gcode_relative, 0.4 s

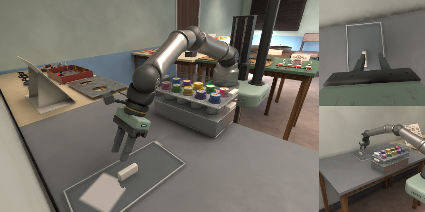R 856 69 79, 50 -4 -86, -9 -100 0, 40. Base. Camera 1039 424 405, -63 -64 -43, -70 72 -4

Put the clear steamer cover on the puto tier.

M100 (base) 0.1 29.1 0.0
